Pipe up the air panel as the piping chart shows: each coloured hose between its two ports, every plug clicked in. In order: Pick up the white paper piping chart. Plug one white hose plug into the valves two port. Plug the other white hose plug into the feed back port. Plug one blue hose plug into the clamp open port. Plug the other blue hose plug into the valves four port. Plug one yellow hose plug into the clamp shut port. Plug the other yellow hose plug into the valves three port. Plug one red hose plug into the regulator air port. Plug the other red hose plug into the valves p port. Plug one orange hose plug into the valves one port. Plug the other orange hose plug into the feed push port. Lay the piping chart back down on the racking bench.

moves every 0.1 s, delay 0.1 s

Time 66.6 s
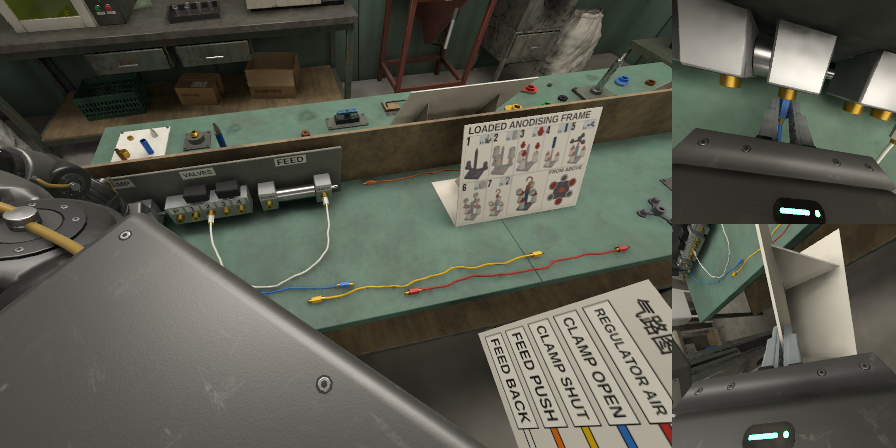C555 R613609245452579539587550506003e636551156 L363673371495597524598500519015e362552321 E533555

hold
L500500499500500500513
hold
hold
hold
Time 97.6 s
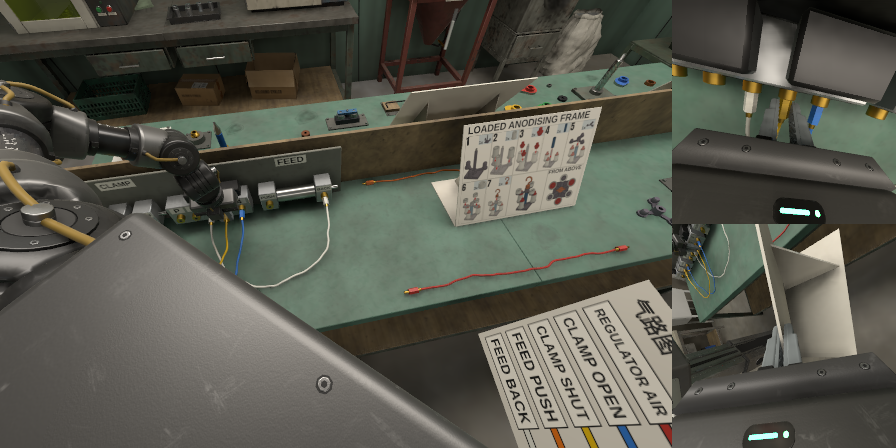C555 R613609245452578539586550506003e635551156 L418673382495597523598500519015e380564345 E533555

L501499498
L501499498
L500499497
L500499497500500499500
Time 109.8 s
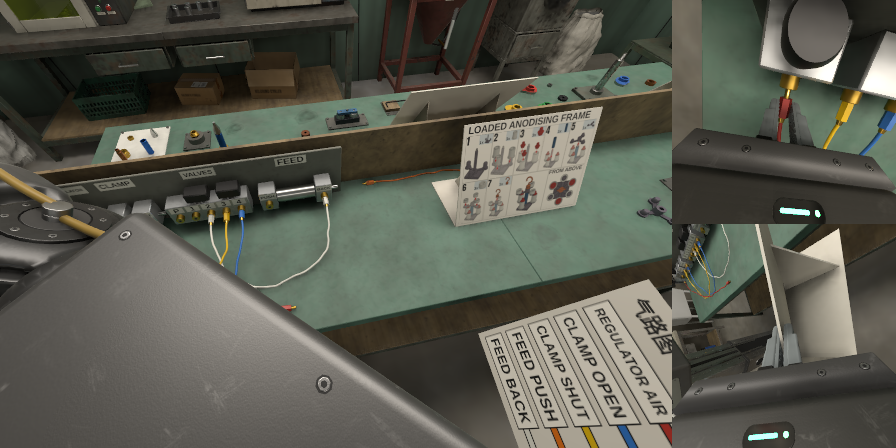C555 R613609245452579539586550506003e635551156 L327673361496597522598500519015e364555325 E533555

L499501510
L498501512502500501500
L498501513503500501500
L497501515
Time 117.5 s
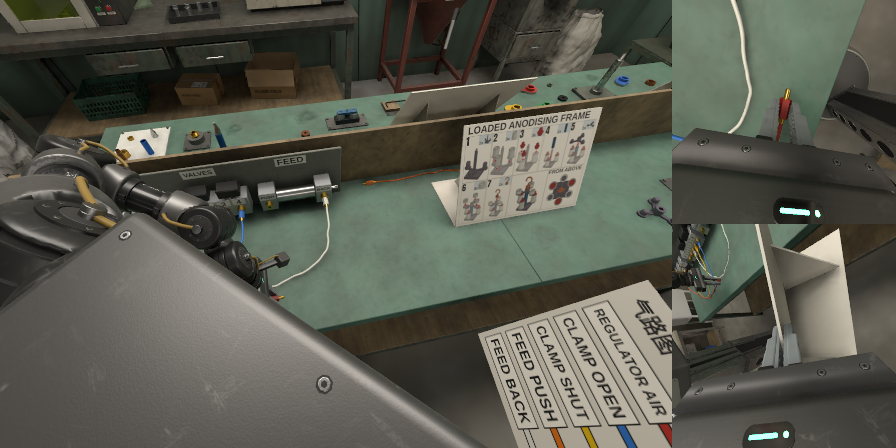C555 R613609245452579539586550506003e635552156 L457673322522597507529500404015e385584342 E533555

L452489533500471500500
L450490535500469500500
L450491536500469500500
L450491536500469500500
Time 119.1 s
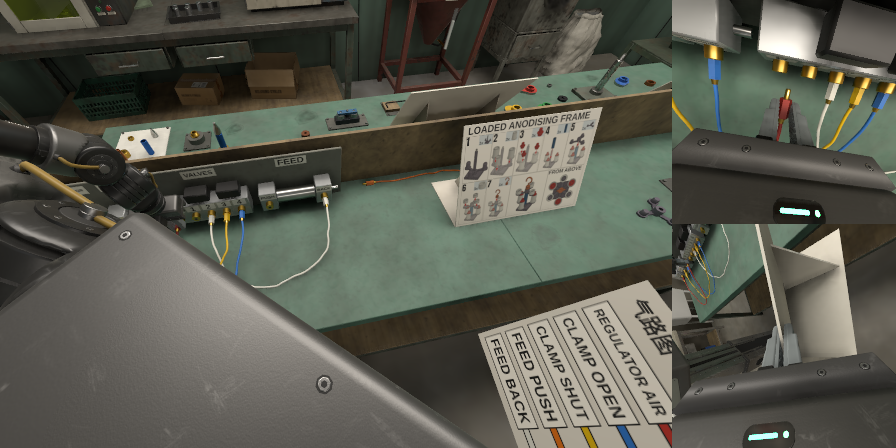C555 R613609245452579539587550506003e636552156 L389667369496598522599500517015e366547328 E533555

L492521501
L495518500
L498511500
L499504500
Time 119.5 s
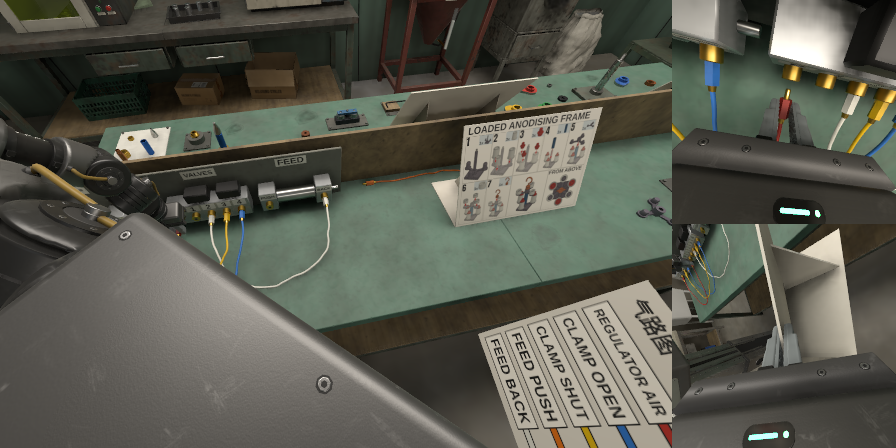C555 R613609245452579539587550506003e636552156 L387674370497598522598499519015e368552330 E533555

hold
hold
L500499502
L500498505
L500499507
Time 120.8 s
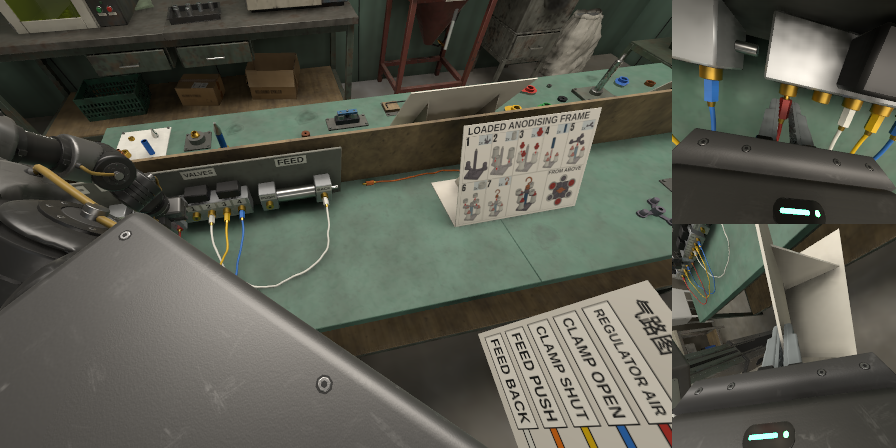C555 R613609245452578539586550506003e635552156 L386674375495597522598500518015e368554332 E533555

L498500513505499500500
L500500504503500500500
L501500498501500500500
L501500497500500500500
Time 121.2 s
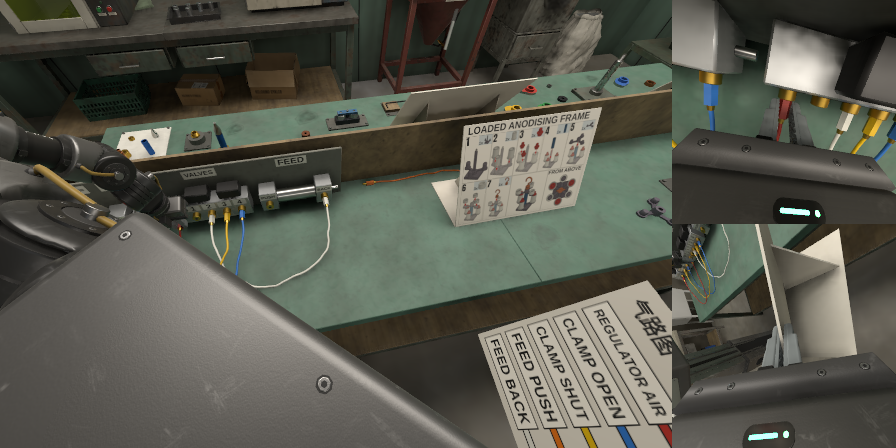C555 R613609245452579539587550506003e635552156 L386674376495597524598500519015e368554332 E533555

hold
hold
R501499500 L501500497499500499513
hold
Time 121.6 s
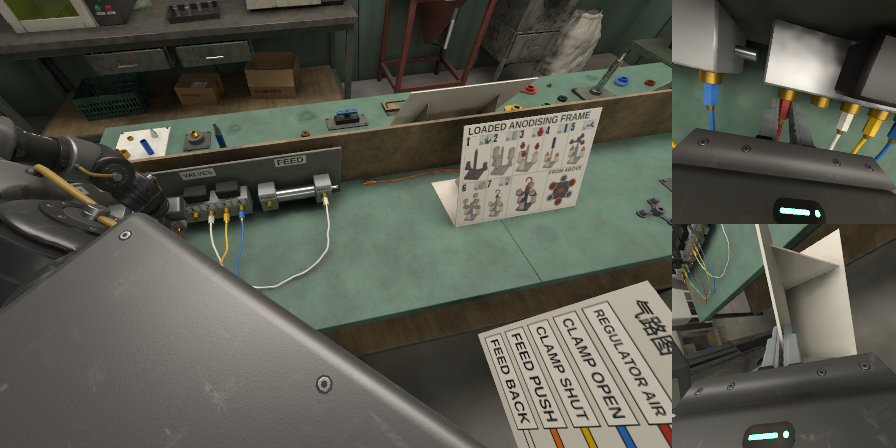C555 R613609245452579539587550506003e636552156 L386674375495597524598500519015e368553331 E533555

R500499500
hold
L500498499
L501489496
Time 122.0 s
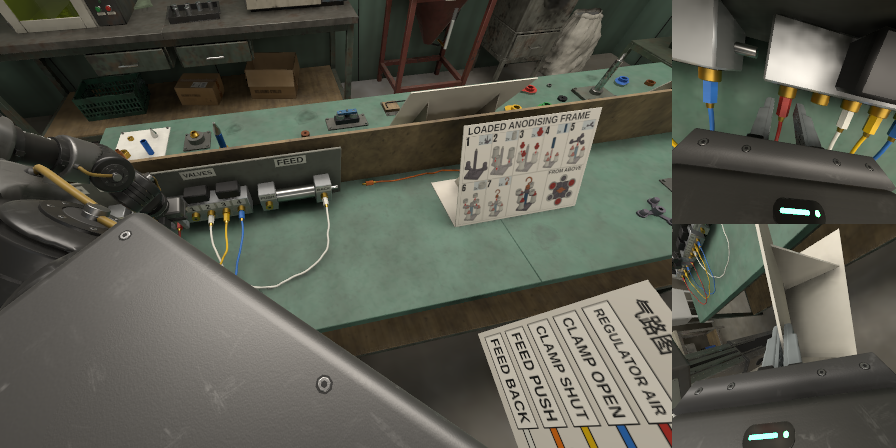C555 R613609245452579539586550506003e635552156 L386674375496597524598500519028e368553331 E533555

L503478492500499500500
L508469489500494500500
L515465489500487500540
L524473493500478500540
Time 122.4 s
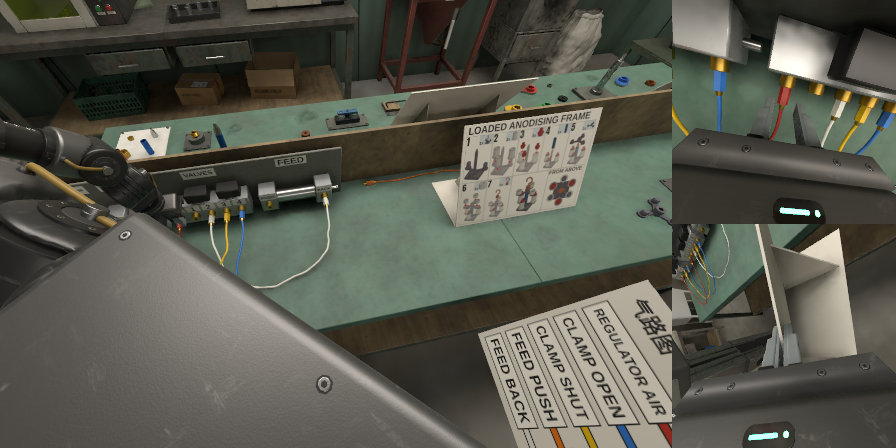C555 R613609245452579539587550506003e636552156 L389664371494597523597500525028e366545327 E533555

L530485498500471500540
L533495502499467500540
R500499501 L533499504499466500540
L534499503499465500540
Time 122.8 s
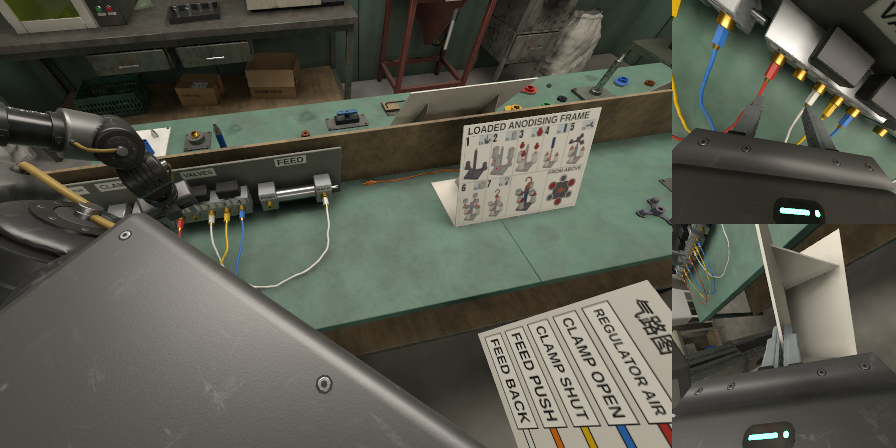C555 R613609245452579539586550506003e635552156 L401658370486597519579499561068e370553333 E533555

L533498502499465501535
L528498502500471501500
L523499502500477501500
L520500501499480500500e520514518
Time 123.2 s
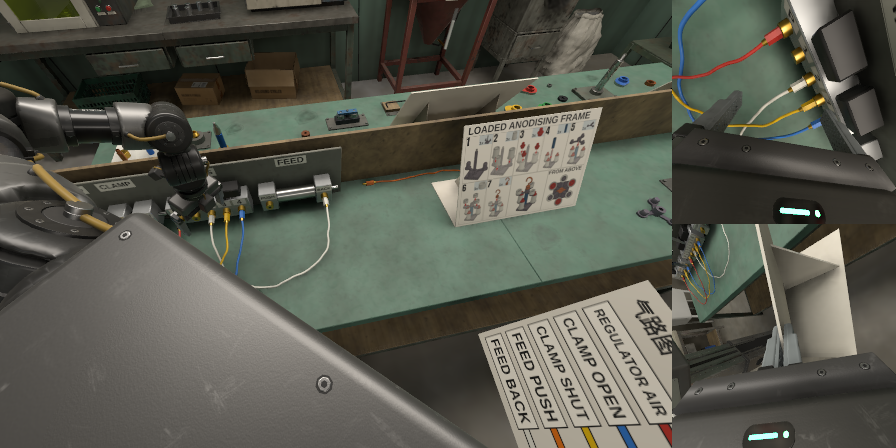C555 R613609245452579539586550506003e635552156 L413657371479597511545499589110e378566342 E533555

L520501500499480500500e521501521
L522500501500477500500e523494523
L524498502500475500500e526491524
L527497502500472500500e529492524
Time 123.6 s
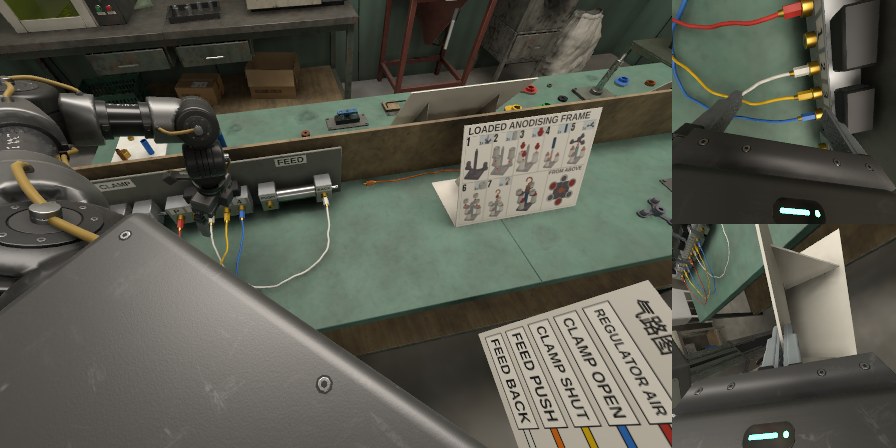C555 R613609245452579539587550506003e636552156 L422657371477597504515500599110e389565351 E533555

L531497502500469500500e531495523
L533498501500466500500e532494522
L533498502500466500500e531491520
R499499500 L532498502500466499500e528488517
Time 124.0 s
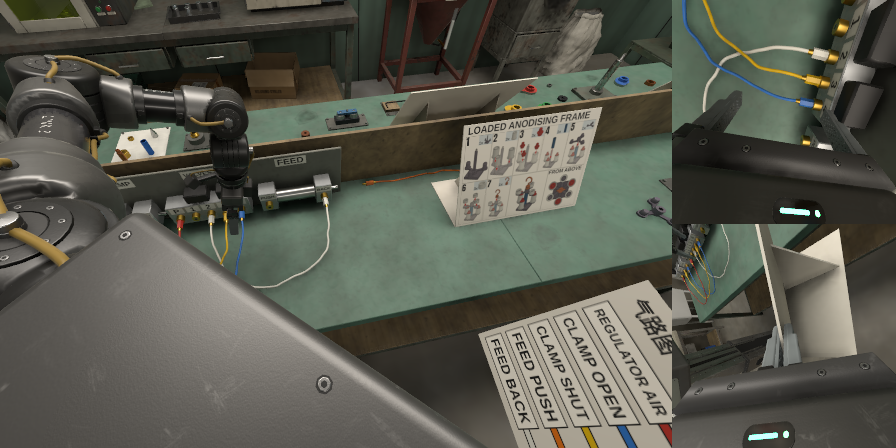C555 R613609245452579539587550506003e635552156 L435656371478597494470499595110e401562360 E533555

L532498501500468499500e527486515
L526499501500474500500e522485511
L519499502500481500500e518490509
L510500501500489499500e509494505
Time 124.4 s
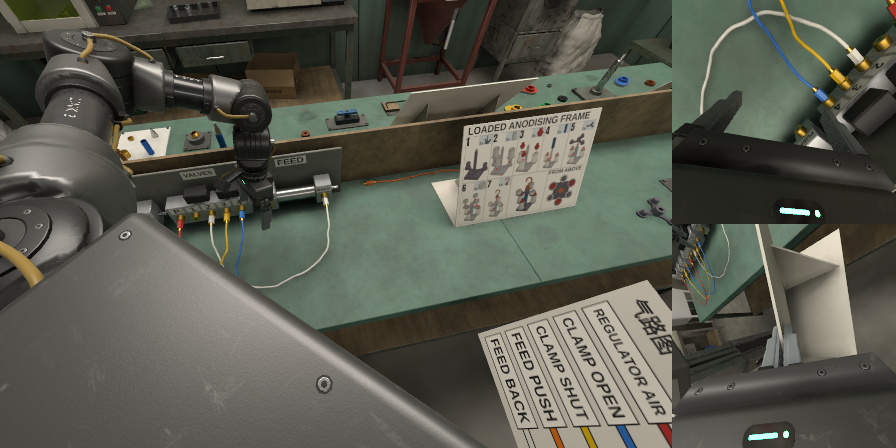C555 R613609245452579539586550506003e635552156 L447655372483597486434499575110e411556365 E533555

L504500500e503497502
hold
hold
hold
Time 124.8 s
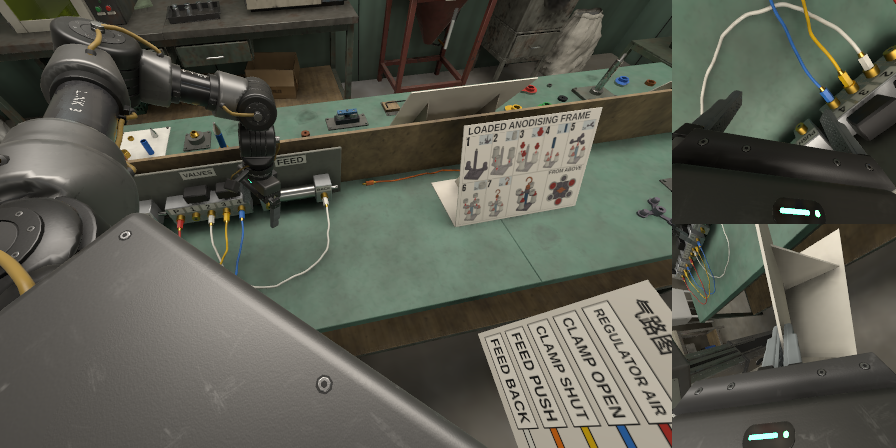C555 R613609245452579539587550506003e636552156 L449655372484598484429500571110e412556365 E533555

B500500498
B500500490
B500500478
B500500465
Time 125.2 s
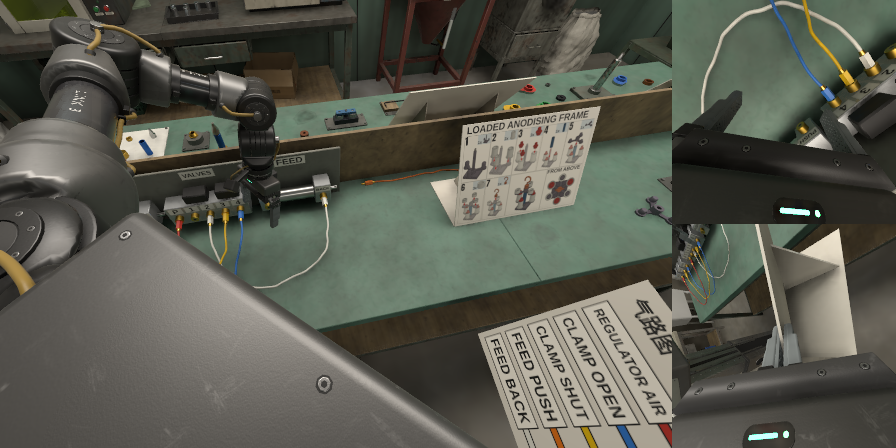C555 R613609245452579539587550506003e635552154 L448655372484598484429500571110e413556366 E533555

R501499498 L501499499 B500500453
B500500443
L501499500 B500500435
R500499499 B500500430
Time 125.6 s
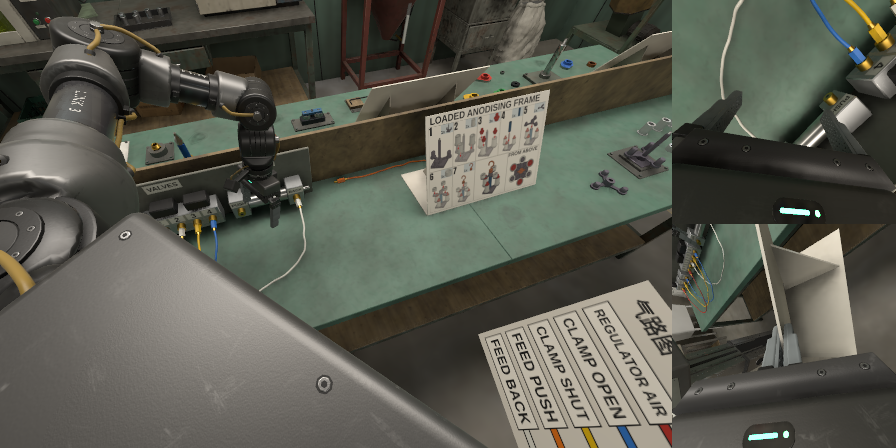C555 R613609245452579539586550506003e633552152 L449655372485598484429500571110e415556367 E533555

R499499499 L500500500 B500500426
B500500426
B500500429
B501500435
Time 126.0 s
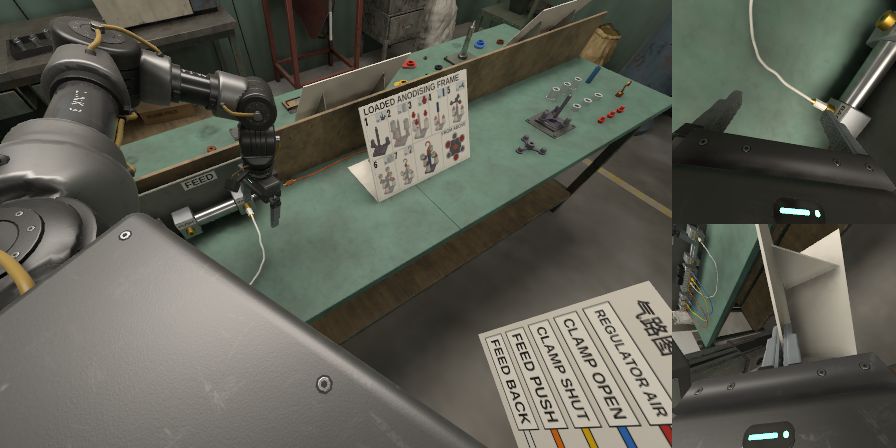C555 R613609244452579539587550506003e633552151 L449655372485598484429500571110e415556367 E533555

B501500441
B500500450
B500500461
B500500474
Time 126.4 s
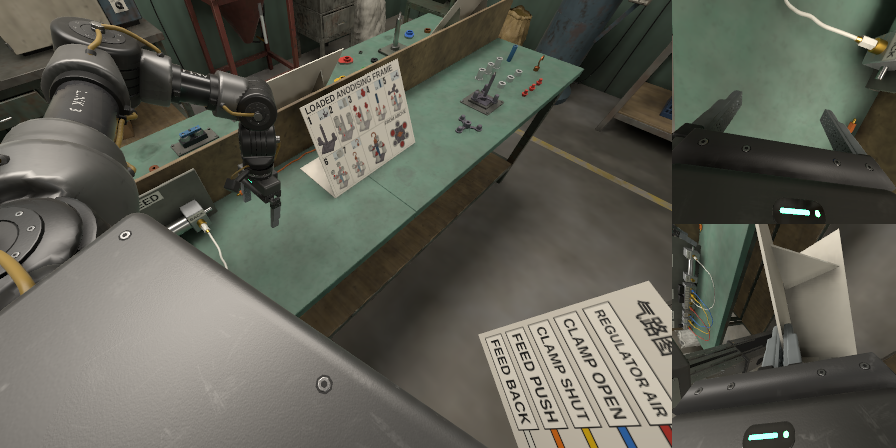C555 R613609244452579539586550506003e634552154 L449655372484598484429500571110e413556366 E533555

R499499501 L498500500 B500500488
R499499502 L498500500
hold
hold
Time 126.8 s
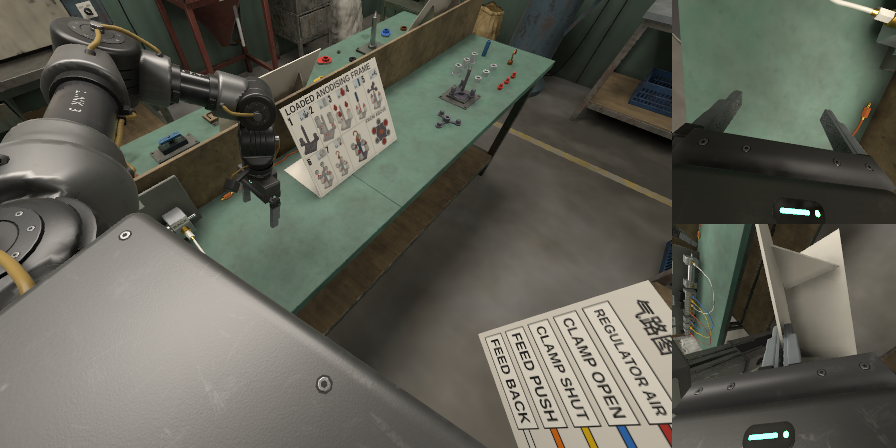C555 R613609245452579539586550506003e635552156 L448655372484598484429500571110e411556366 E533555

hold
hold
L494504507
L488510517
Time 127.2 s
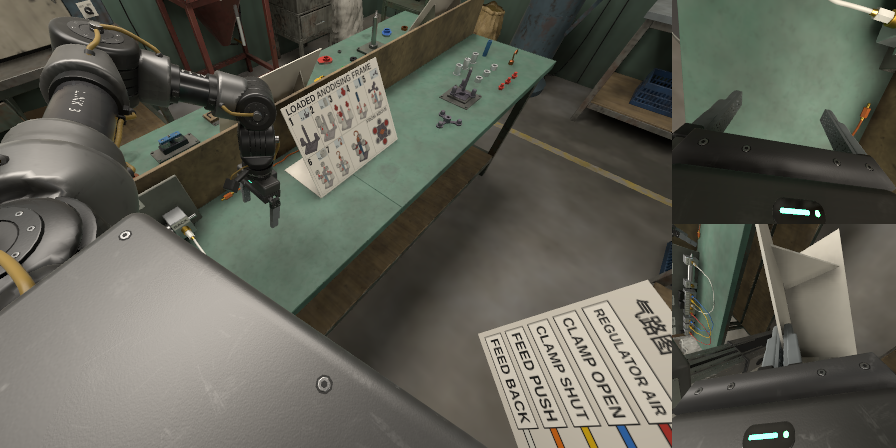C555 R613609245452579539586550506003e635552156 L448655373485598485429500571110e411556365 E533555

L481516528
L476520535
L473522538
L473521538
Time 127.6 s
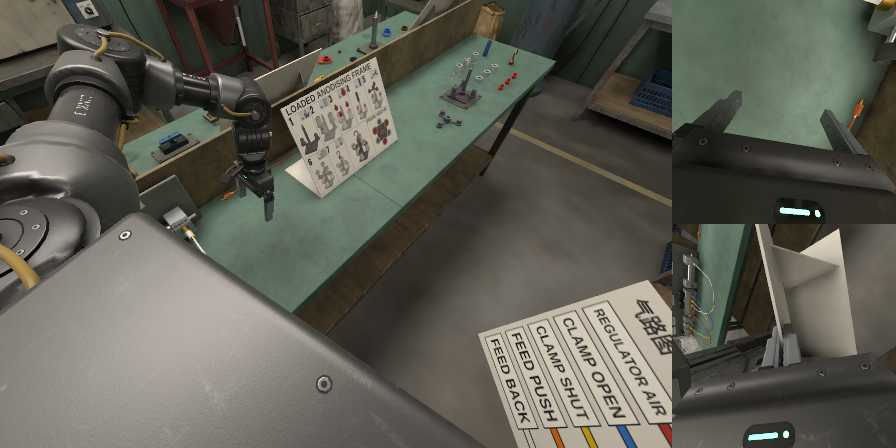C555 R613609245452579539587550506003e636552156 L440662385485598484429500571110e413560366 E533555

L476518533
L479515527500499501500
L481512524
L482509521501500500500e512507503
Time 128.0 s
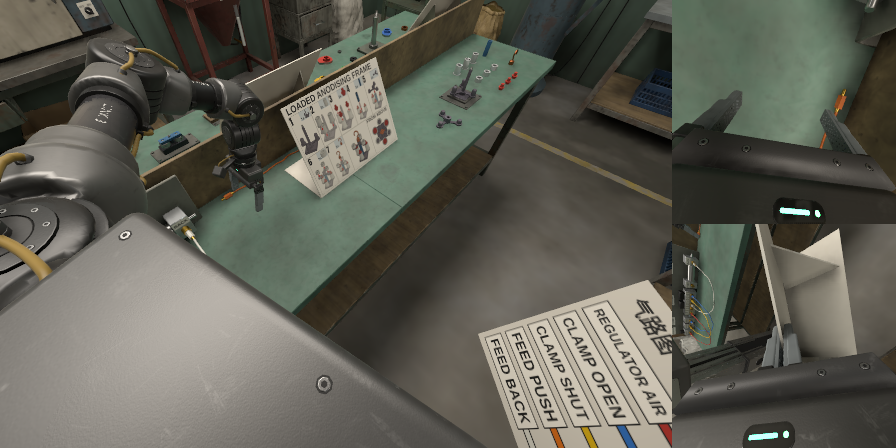C555 R613609245452579539587550506003e635552156 L431669398484597483429501570110e419565367 E533555

L483508518e511507503
L485506514e509506502
L492503508
L496501503
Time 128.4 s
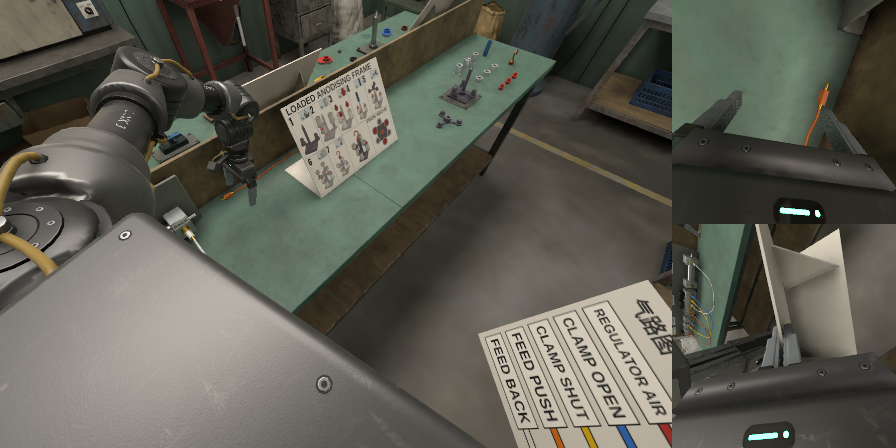C555 R613609245452579539587550506003e636552156 L424672404484597484429500570110e423567368 E533555

hold
hold
hold
L492506500
L485513500e498514497
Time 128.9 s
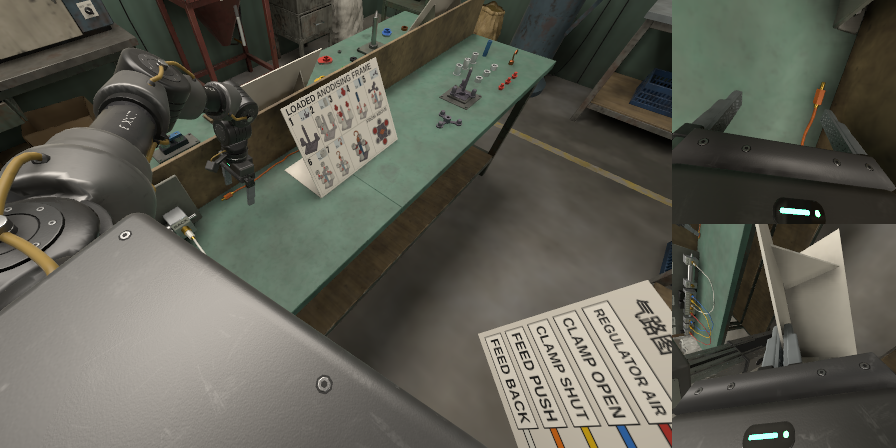C555 R613609245452579539586550506003e635552156 L424673405484598484429500570110e422568368 E533555

L484519500e501521496
L489521500e506521498
L495519500
L499516500
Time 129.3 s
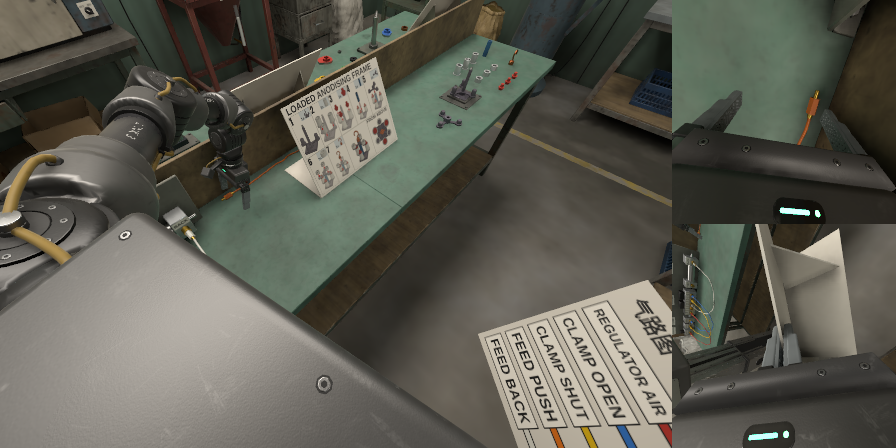C555 R613609245452579539587550506003e636552156 L418680405484597484429500570110e425576366 E533555

L500513500
L500511500
L499507500
hold
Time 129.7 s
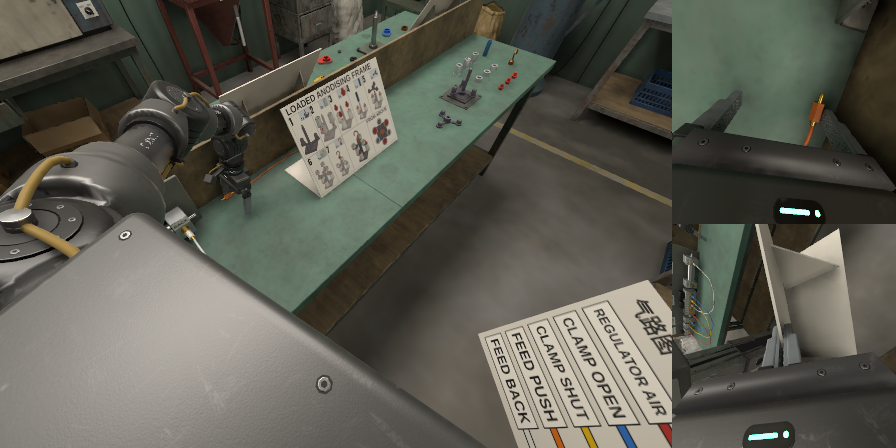C555 R613609245452579539586550506003e635552156 L418686405484597484429500570110e427581366 E533555

hold
L500500500500500500460
L500500500500500500460
L500500500500500500460
L500500500500500500460
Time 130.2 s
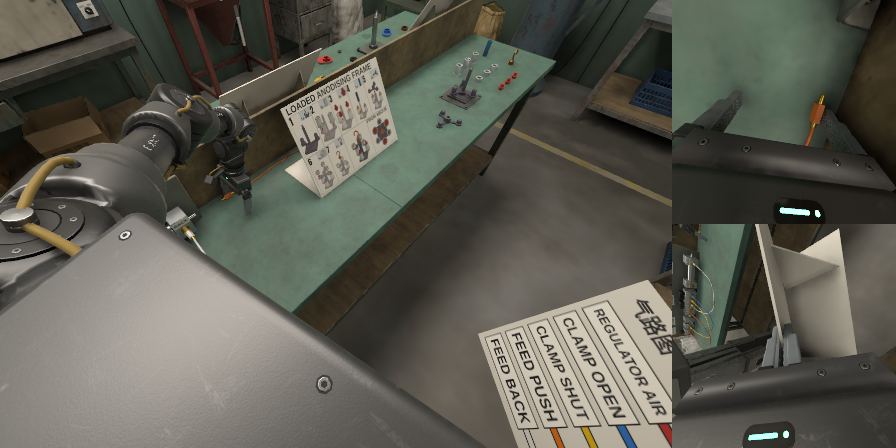C555 R613609245452579539586550506003e635552156 L418686405484597484429500570097e427581366 E533555

L500500500500500500460
L499500500500500500460
L499500500500500500460
L500500499500500500460
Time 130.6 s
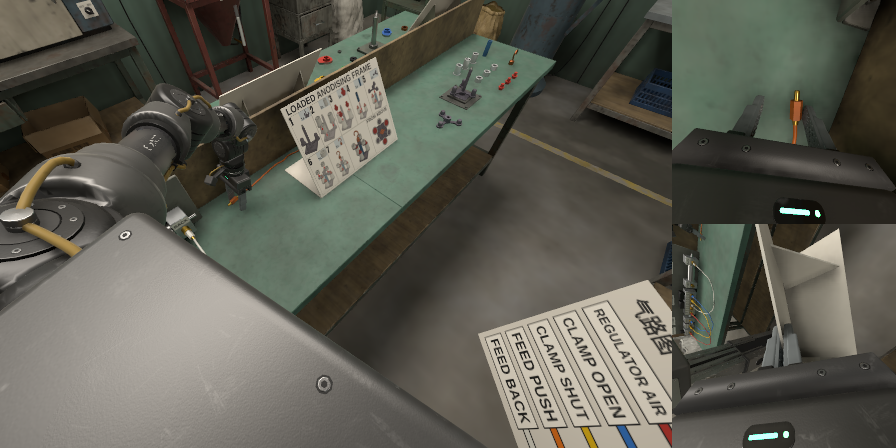C555 R613609245452579539586550506003e635552156 L418686405484597484429500570040e427581366 E533555

L500500500500500500467
L500500500
hold
hold
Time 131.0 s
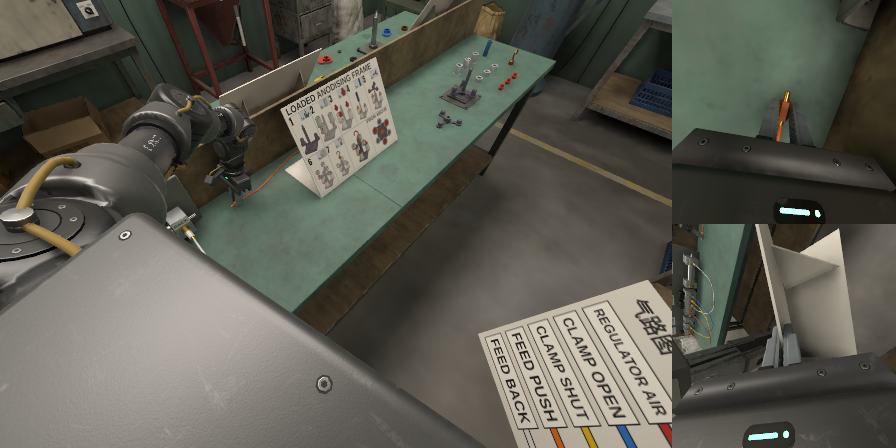C555 R613609245452579539586550506003e635552156 L418686405484597484429500570015e427581366 E533555

L503490497
L506479493
L508472488
L507471482500499500500
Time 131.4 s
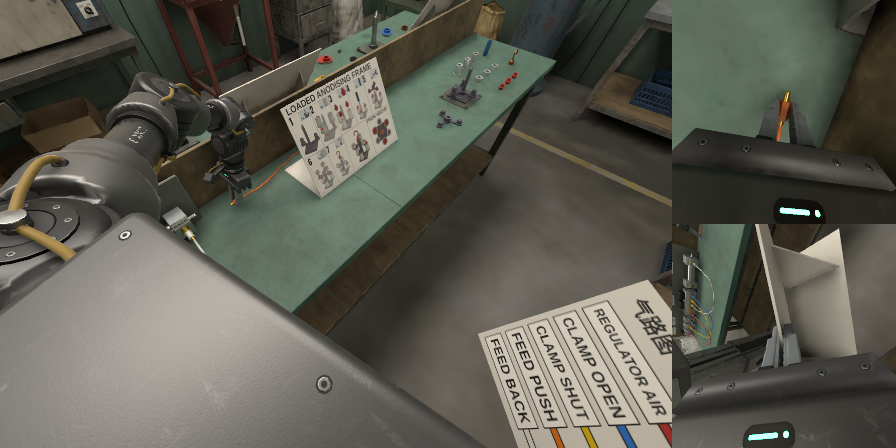C555 R613609245452579539586550506003e635552155 L420679402484597484429500570015e420573366 E533555

L505470474499497500500
L502471466499496500500
L498473460499495500500e460477485
L494475456499496500500
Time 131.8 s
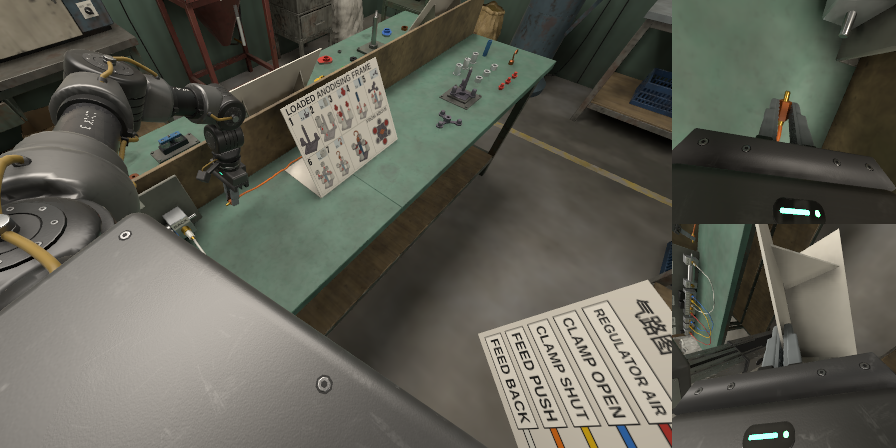C555 R613609245452579539586550506003e635552156 L421667390484597484425499567015e404563361 E533555

L486479453
L479484452
L470490452499502499500
L464494452499505499500
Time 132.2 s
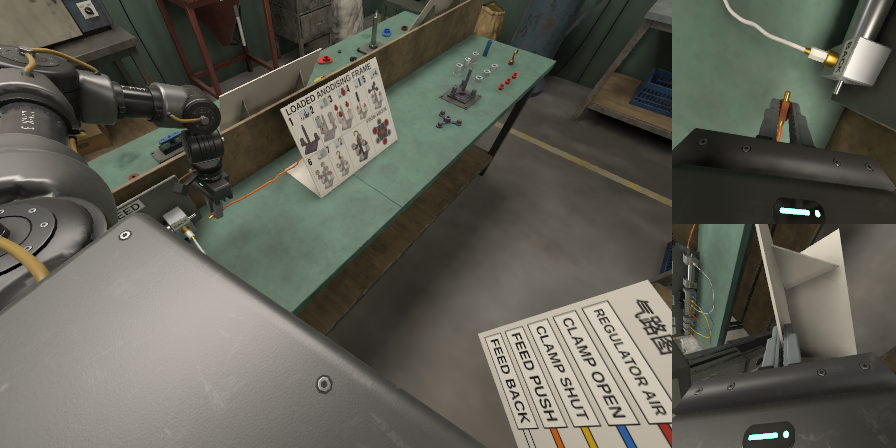C555 R613609245452579539586550506003e635552156 L413660371485597484425499566015e386558350 E533555

L460497453499506500500
L459498453500507500500
L460498454500507500500
L460498454500507500500
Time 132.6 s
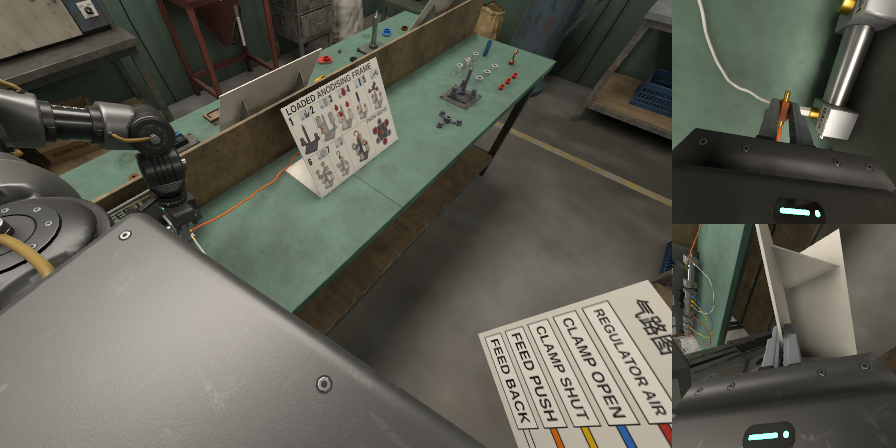C555 R613609245452579539587550506003e636552156 L396659351483597485432500573015e369556333 E533555

L460498454499506500500e470493448
L460498454499507500500e472494445
L460498454500509500500e475492443
L459499454500512500500e480487440
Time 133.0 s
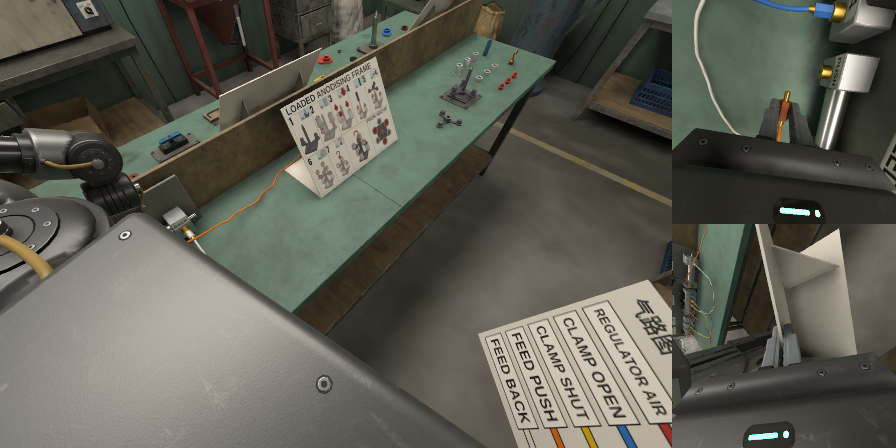C555 R613609245452579539587550506003e636552156 L380658333482597487441500580015e357552310 E533555

L459499454500518500500e483488438
L460500456500524500500e488486436
L463501460500529500500e493487437
L465502464500533500500e497491437
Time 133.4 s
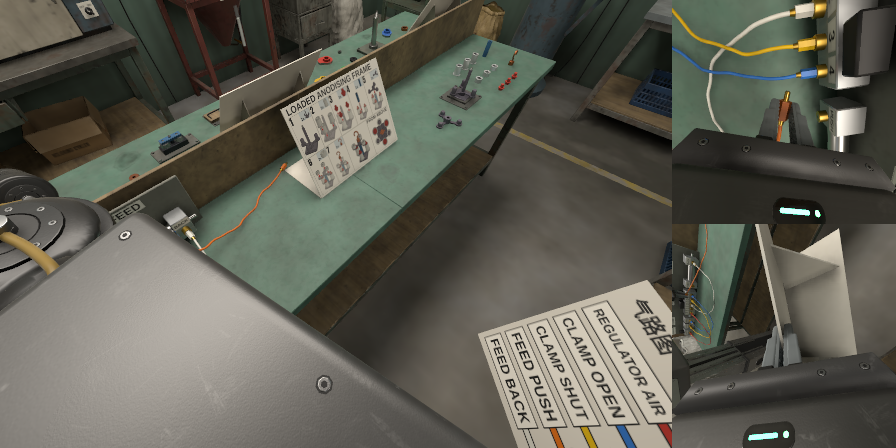C555 R613609245452579539586550506003e636552156 L363658315479597493469500595015e352547285 E533555

L469502468500535500500
L471503471501536500500
L472503473501536500500
L473503472500536500500e509485459
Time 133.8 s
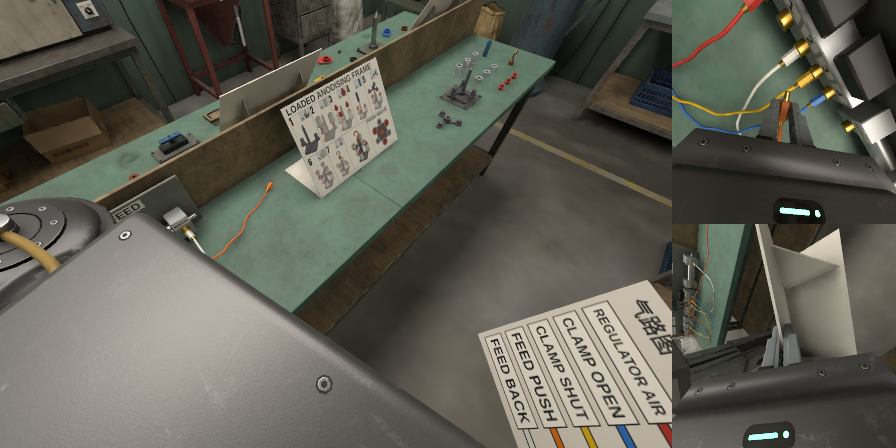C555 R613609245452579539587550506003e636552156 L350660303478597504518500598015e353544261 E533555

L474503472500536500500e507480478
L474503475500534500500e506481486
L477508480500528500500e504494487
L482514486500520500500e501509492
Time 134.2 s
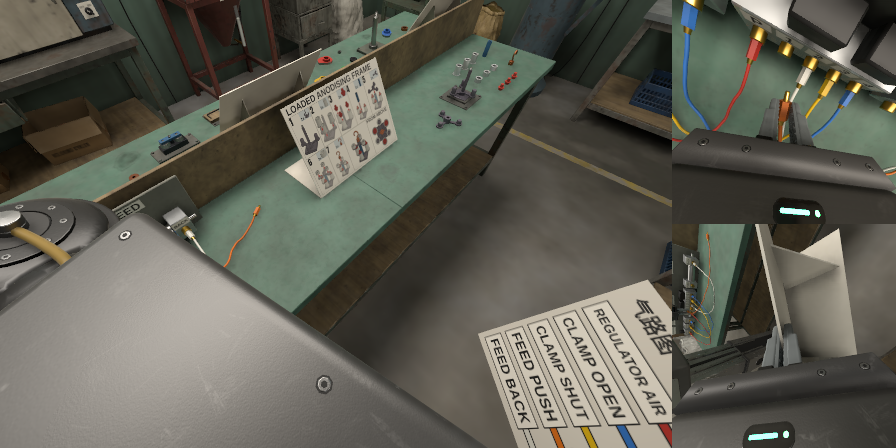C555 R613609245452579539586550506003e635552156 L340661292482597513560500580015e355538254 E533555

L487519492500513500500e499516496
L490523497500507500500e498519500
L493523500500503500500e498521501
L495520501e500521496
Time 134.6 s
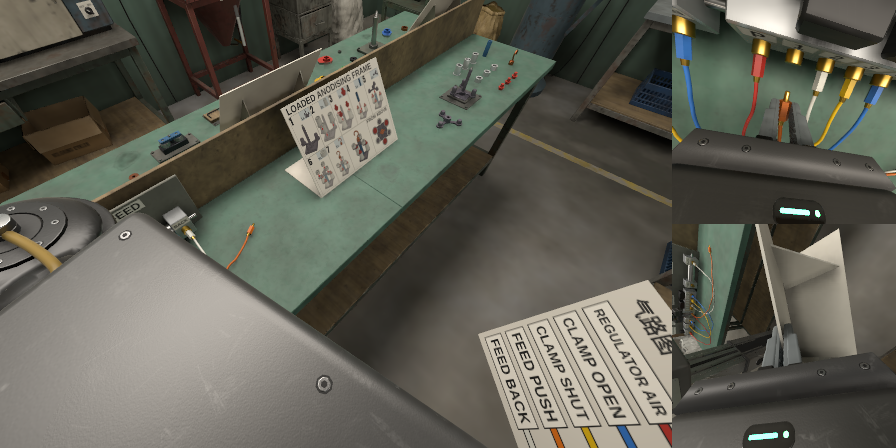C555 R613609245452579539586550506003e636552156 L335670290484597516570500571015e355546253 E533555

L498512501
hold
hold
hold
